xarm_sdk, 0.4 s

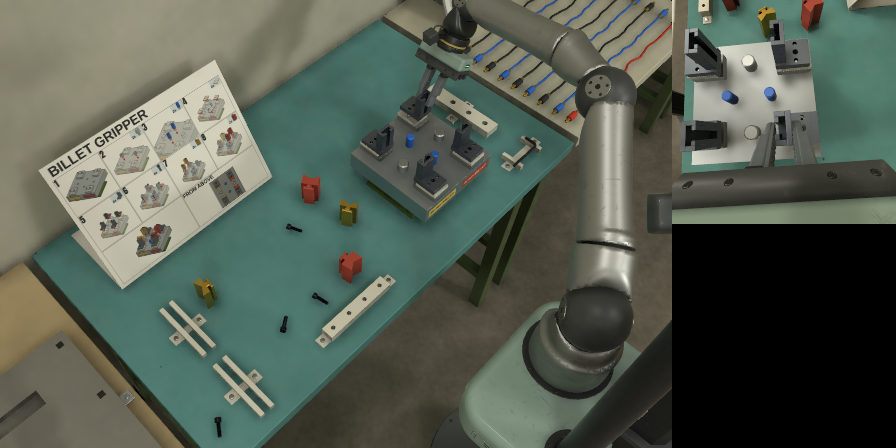R 603 -241 171, -1 50 -87, 100 0 -1, 18. Base. Camera -17 663 1251, 40 -40 -82, -71 -71 0
arm.set_servo_cartesian([603.0, -240.5, 170.6, -179.5, -29.8, 90.0])
arm.set_gripper_position(138)
base.move(0.0, 0.0, 0.0)

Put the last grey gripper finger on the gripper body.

arm.set_servo_cartesian([603.4, -241.6, 165.0, -180.3, -30.5, 89.9])
arm.set_gripper_position(0)
base.move(0.1, -0.1, 0.0)
